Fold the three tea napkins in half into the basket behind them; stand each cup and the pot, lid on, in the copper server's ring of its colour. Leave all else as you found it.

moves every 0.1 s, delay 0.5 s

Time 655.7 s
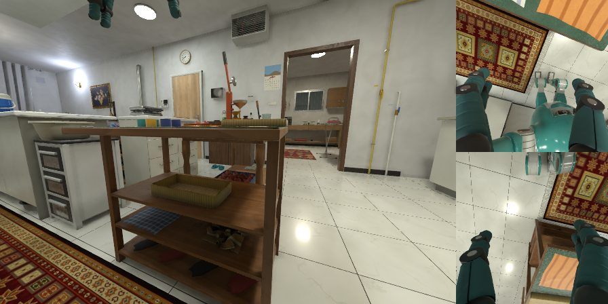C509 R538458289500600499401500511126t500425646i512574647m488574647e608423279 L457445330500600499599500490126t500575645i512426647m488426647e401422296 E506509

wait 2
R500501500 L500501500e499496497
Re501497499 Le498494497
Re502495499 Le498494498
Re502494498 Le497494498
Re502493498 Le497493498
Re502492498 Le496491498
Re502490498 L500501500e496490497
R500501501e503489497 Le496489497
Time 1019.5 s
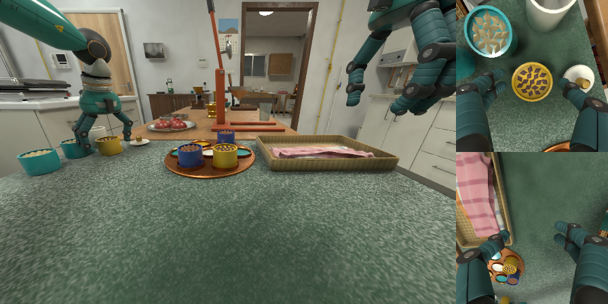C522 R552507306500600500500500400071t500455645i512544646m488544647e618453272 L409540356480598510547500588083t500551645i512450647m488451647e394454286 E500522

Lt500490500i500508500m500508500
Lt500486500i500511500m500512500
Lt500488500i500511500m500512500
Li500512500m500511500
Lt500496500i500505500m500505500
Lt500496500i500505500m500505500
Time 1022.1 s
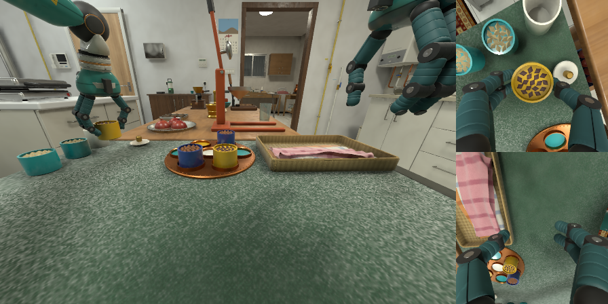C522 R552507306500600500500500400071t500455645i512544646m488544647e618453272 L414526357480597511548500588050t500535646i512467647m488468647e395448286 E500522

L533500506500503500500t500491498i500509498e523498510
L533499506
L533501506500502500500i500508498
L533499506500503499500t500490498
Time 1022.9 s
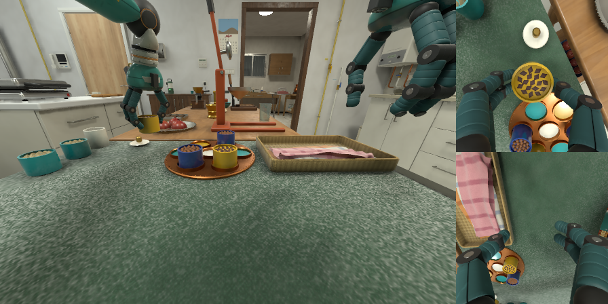C522 R552508306500600500500500400071t500455645i512544646m488544647e618454272 L442525362481597512555500584051t500535645i512467647m488468647e414449295 E500522

L532501506500503500500
L533503506501503500500
L528505505501502500500
L521508504
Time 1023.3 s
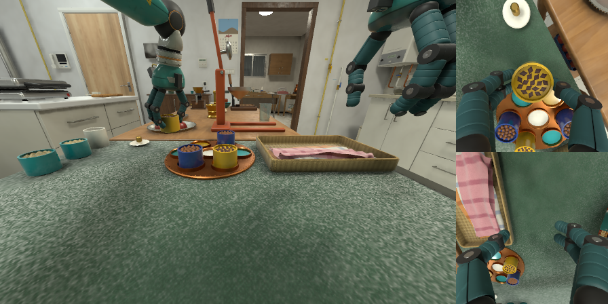C522 R552508306500600500500500400071t500455645i512544646m488544647e618454272 L457525365482597513558500582050t500535645i512467647m488468647e425451299 E500522

L513511503500501500500t500490498
L508512501
L504511501
L501508501
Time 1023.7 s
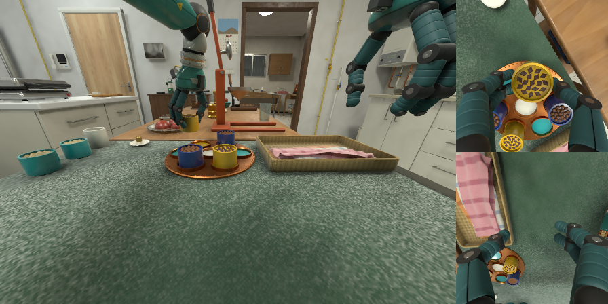C522 R552508306500600500500500400071t500455645i512544646m488544647e618454272 L471526368482597514561500579050t500535645i512467647m488468647e437454301 E500522

L500504500
hold
hold
hold
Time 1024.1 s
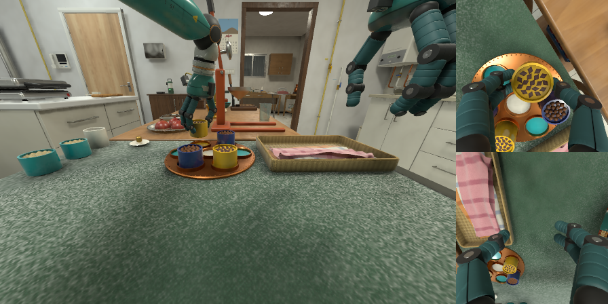C522 R552508306500600500500500400071t500455645i512544646m488544647e618454272 L475531368482597514562500579050t500535645i512467647m488468647e442459301 E500522

hold
L501500499
L501501499
L501502499
L501503498
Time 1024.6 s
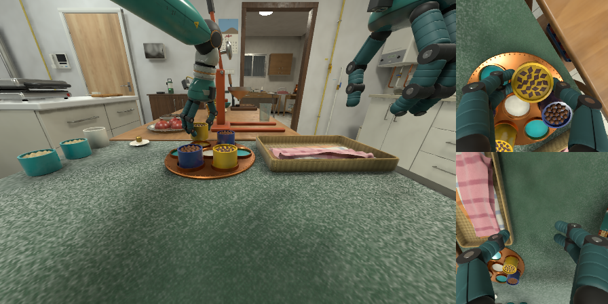C522 R552508306500600500500500400071t500455645i512544646m488544647e618454272 L475532369482597514562500579050t500535645i512467647m488468647e442459301 E500522

L502504497
L501505498
L501505500
L500505500
L500506500
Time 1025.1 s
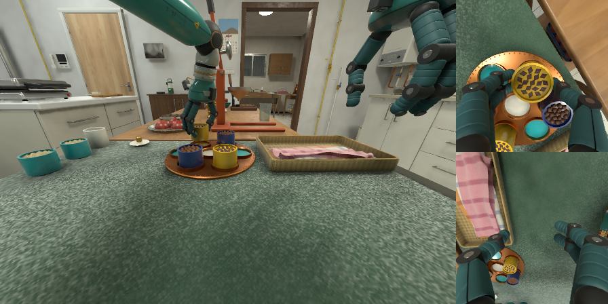C522 R552508306500600500500500400071t500455645i512544646m488544647e618454272 L475533368482597514562500579050t500535645i512467647m488468647e442459301 E500522

L500506500
L500505500
L500504500
L500503500
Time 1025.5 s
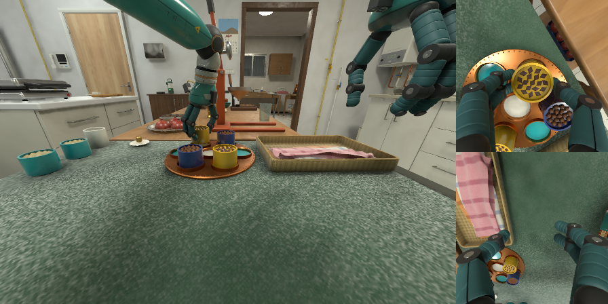C522 R552508306500600500500500400071t500455645i512544646m488544647e618454272 L476535368482597514562500579050t500535645i512467647m488468647e442461302 E500522

L500502500
L500501500
hold
hold
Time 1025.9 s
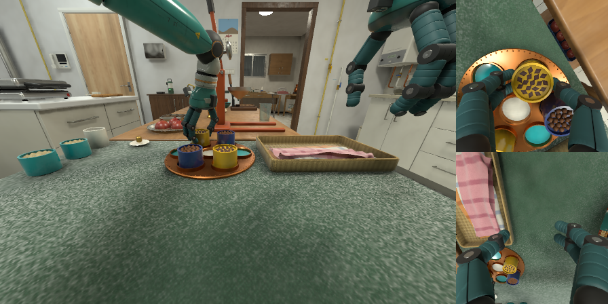C522 R552508306500600500500500400071t500455645i512544646m488544647e618454272 L476538368482597514562500579050t500535645i512467647m488468647e442462302 E500522

Lt500495499i500504499m500504499
Lt500499500i500501500m500501500
Lt500501500i500498500m500498500
Lt500503500i500497500m500497500
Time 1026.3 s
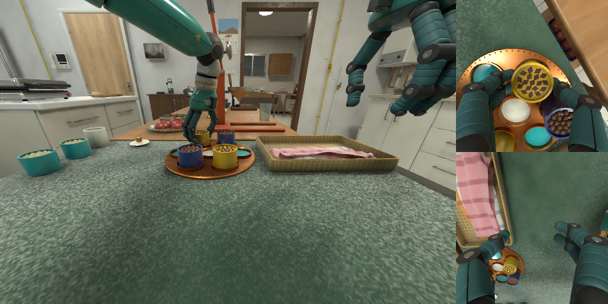C522 R552508306500600500500500400071t500455645i512544646m488544647e618454272 L475539368482597514562500579050t500535645i512467647m488468647e442462302 E500522

Lt500504500i500496500m500496500
Lt500508500i500493500m500490500
Lt500513500i500486500m500484500
Li500488500
L500500500
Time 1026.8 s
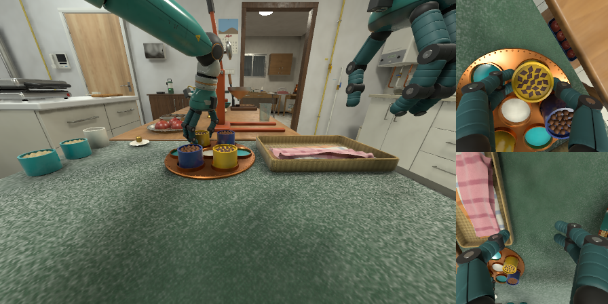C522 R552508306500600500500500400071t500455645i512544646m488544647e618454272 L476539368482597514562500579054t500537646i512465647m488467647e442462302 E500522

hold
hold
hold
hold
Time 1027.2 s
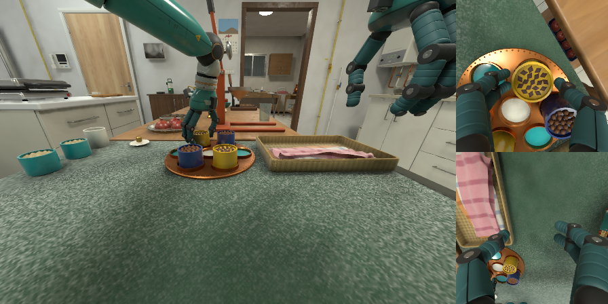C522 R552508306500600500500500400071t500455645i512544646m488544647e618454272 L476539368482597514562500579079t500549646i512453647m488453647e442462302 E500522

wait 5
L500499500
L500497500
L500494500
L500491500
L500488500
L500485500
L497483498500501500500
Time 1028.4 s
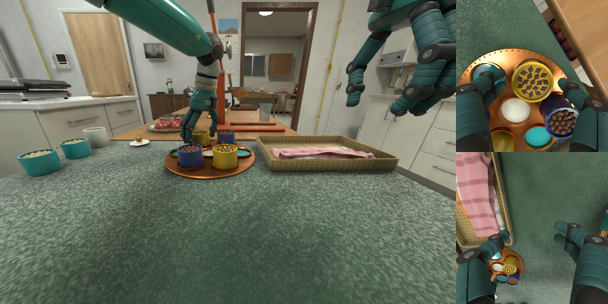C522 R552508306500600500500500400071t500455645i512544646m488544647e618454272 L476538368482597514562500579084t500551646i512450647m488450647e442462302 E500522

L492481496500503500500
L485483493499507500500
L478487490499511500500e469481494
L473492488500514500500
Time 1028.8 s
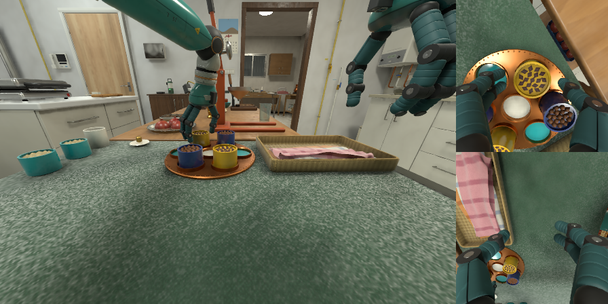C522 R552508306500600500500500400071t500455645i512544646m488544647e618454272 L475534368482597514562500579084t500551646i512450647m488450647e442459301 E500522

L469496486500514500500
L466499485500513500500
L465500485500512500500
L465500485499511500500
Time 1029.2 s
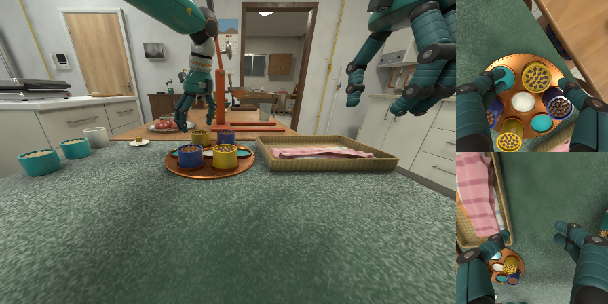C522 R552508306500600500500500400071t500455645i512544646m488544647e618454272 L471526365484597515568500574084t500551646i512450647m488450647e432452300 E500522

L465500484499510500500
L465500484500509500500
L464500484500509500500
L464500484499509500500e468495477
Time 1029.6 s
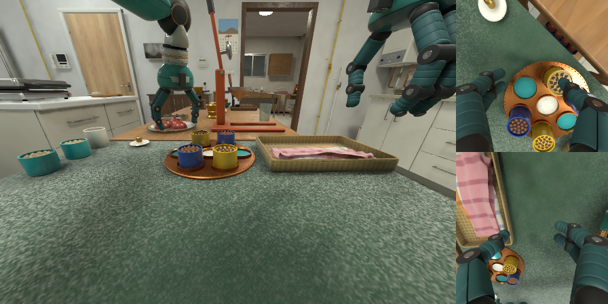C522 R552508306500600500500500400071t500455645i512544646m488544647e618454272 L457525359487597519581499558084t500551646i512450647m488450647e414447295 E500522

L463500484499508500500
L464500484500508500500
L464500484500508500500
L464499485500508500500
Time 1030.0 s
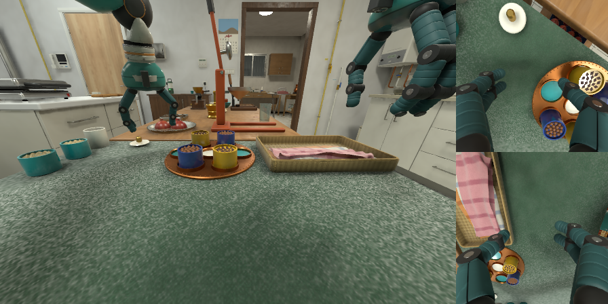C522 R552508306500600500500500400071t500455645i512544646m488544647e618454272 L441525352490597521589500545084t500551646i512450647m488450647e397446286 E500522

L464500485500508500500
L464501485500508501500
L464500485500508501500
L467500486499508500500
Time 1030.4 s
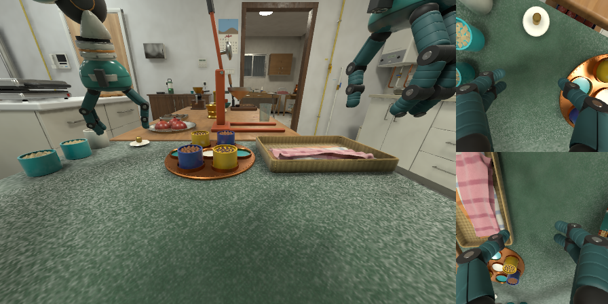C522 R552508306500600500500500400071t500455645i512544646m488544647e618454272 L425525345493597522594500533084t500551646i512450647m488450647e384445275 E500522

L470500487499508500500
L473501489500507500500
L477502490500506500500
L481505491500506500500
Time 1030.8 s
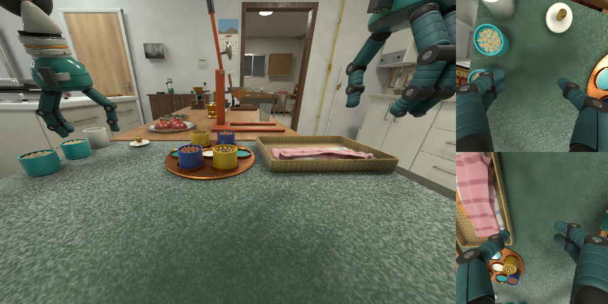C522 R552508306500600500500500400071t500455645i512544646m488544647e618454272 L409525338495597523598500521084t500551646i512450647m488450647e374447263 E500522

L484508493500505500500
L486509495500504500500
L489508496500503500500
L492506497500502500500
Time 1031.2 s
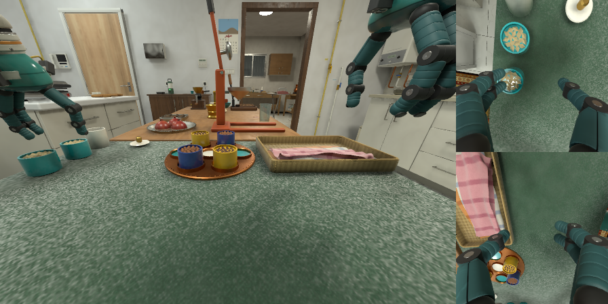C522 R552508306500600500500500400071t500455645i512544646m488544647e618454272 L397525333498597523600500510084t500551646i512450647m488450647e369448253 E500522

L496504498500502500500
L498502499
hold
hold
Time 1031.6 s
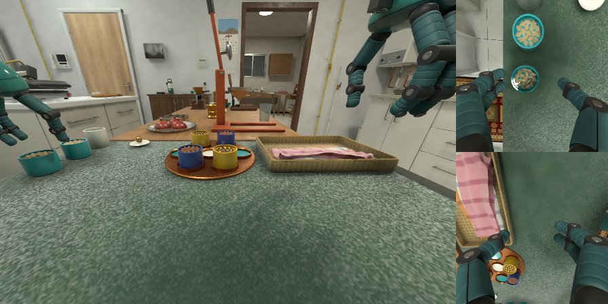C522 R552508306500600500500500400071t500455645i512544646m488544647e618454272 L390529330500597523600500502084t500551646i512450647m488450647e367449249 E500522

hold
L500501499
L500503499
L500506499
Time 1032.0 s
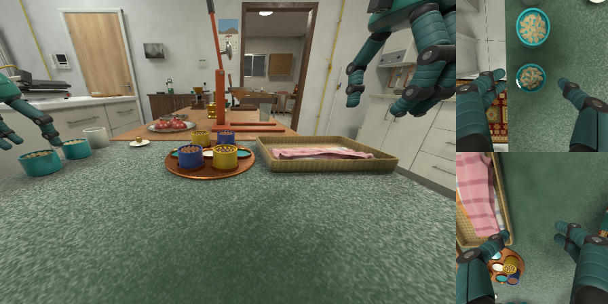C522 R552508306500600500500500400071t500455645i512544646m488544647e618454272 L388530329500597523600500500084t500551646i512450647m488450647e366449248 E500522

L500508499
L500510499
L500512499e502499504
L500513499
L500511500
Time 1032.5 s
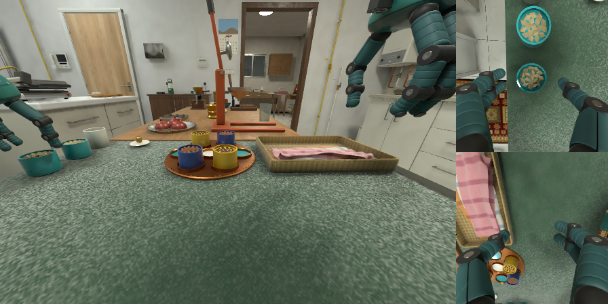C522 R552508306500600500500500400071t500455645i512544646m488544647e618454272 L388531328500597522600500500084t500551646i512450647m488450647e366450248 E500522

L500511500
L500510500
L500507500
L500503500
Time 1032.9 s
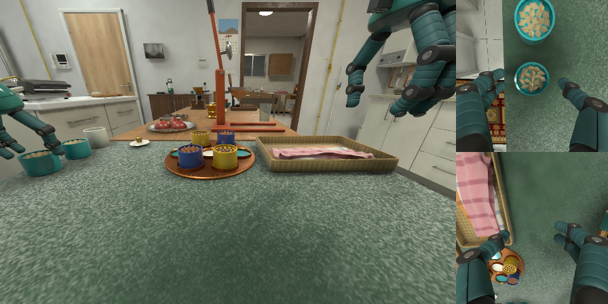C522 R552508306500600500500500400071t500455645i512544646m488544647e618454272 L388536328500597523600500500084t500551646i512450647m488450647e367450250 E500522

L500501500
hold
hold
Lt500490500i500508500m500507500
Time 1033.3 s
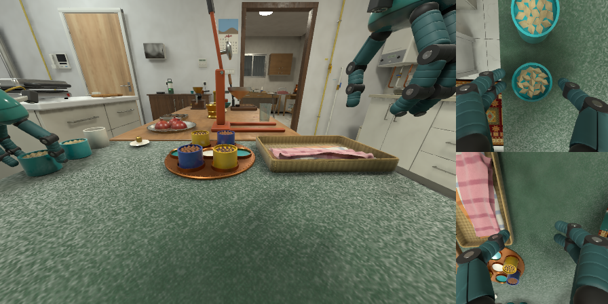C522 R552508306500600500500500400071t500455645i512544646m488544647e618454272 L388540328500597523600500500084t500551646i512450647m488450647e367451251 E500522

Lt500486500i500512500m500511500
Lt500488500i500512500m500511500
Li500512500m500511500
Lt500496500i500505500m500505500
Lt500496500i500505500m500505500
Lt500499500i500501500m500501500
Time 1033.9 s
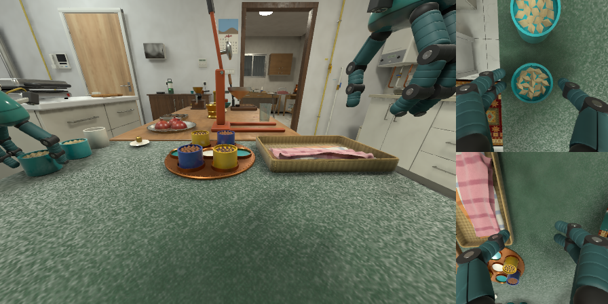C522 R552508306500600500500500400071t500455645i512544646m488544647e618454272 L388541328500597523600500500076t500546646i512454647m488453647e367451251 E500522

Lt500492499i500507499m500507499
Lt500483496i500514497m500513497
Lt500478494i500518496m500517496
Lt500480495i500516497m500514497
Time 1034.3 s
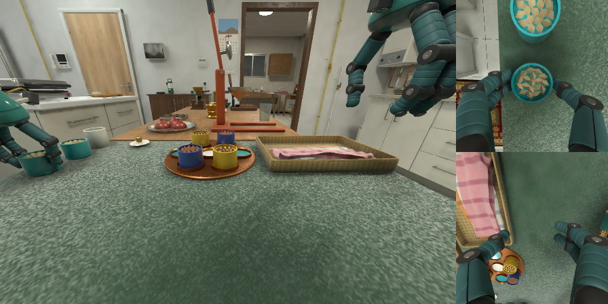C522 R552508306500600500500500400071t500455645i512544646m488544647e618454272 L388541328500597523600500500055t500537646i512465647m488464647e367451251 E500522

Lt500481495m500514497
L500499500t500484496i500515497m500513498
L500498500t500485497i500514497m500511498
L500494500t500486497i500513497
L500490500t500487497i500512498m500510498
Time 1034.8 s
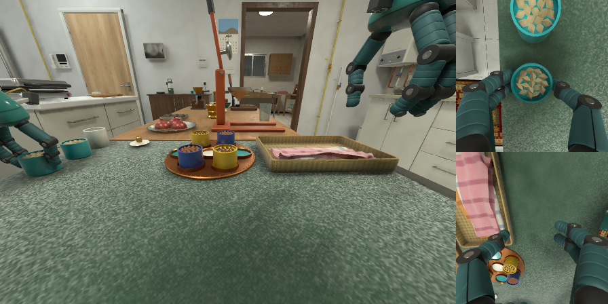C522 R552508306500600500500500400071t500455645i512544646m488544647e618454272 L388541328500597523600500500050t500534645i512467647m488467646e367451251 E500522

L500487500
L500483500t500488498m500509499
L502480501
L506477501
L513476502i500511498
L521478504
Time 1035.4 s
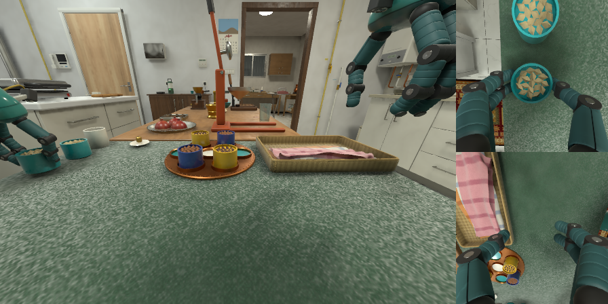C522 R552508306500600500500500400071t500455645i512544646m488544647e618454272 L388538328500597523600500500050t500534645i512467647m488467646e367450250 E500522

L529483506
L534491506
L537497506i500510498m500508498e512493521
L537499507t500488498
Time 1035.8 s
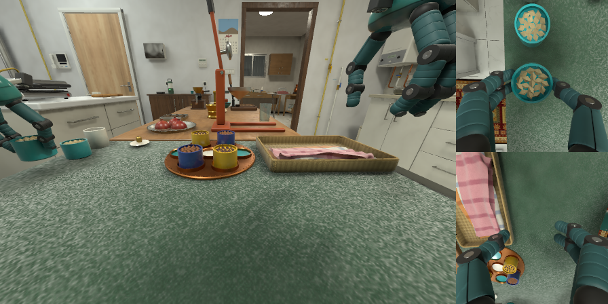C522 R552508306500600500500500400071t500455645i512544646m488544647e618454272 L390529328500597523600500500050t500535645i512467647m488467647e367448248 E500522

L538499507
L538500506
L538500506
L539500507
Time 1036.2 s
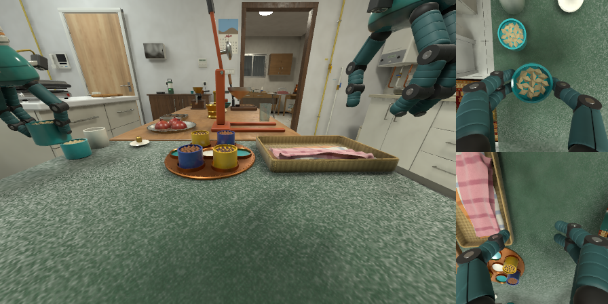C522 R552508306500600500500500400071t500455645i512544646m488544647e618454272 L403523331500597523600500500050t500535645i512467647m488467647e370446255 E500522

L539500507
L539500507e524495525
L540499507
L540499507
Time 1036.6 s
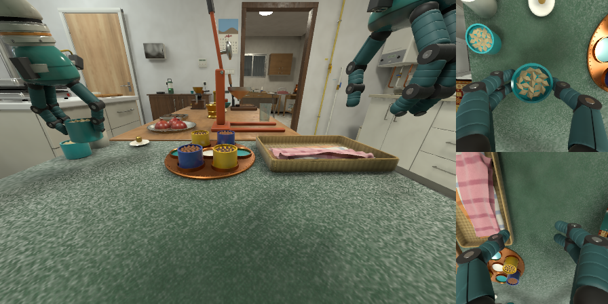C522 R552508306500600500500500400071t500455645i512544646m488544647e618454272 L420523334500597523600500500050t500535645i512467647m488467646e377445266 E500522

L540500506
L540500507
L540500507e531497520
L540499507
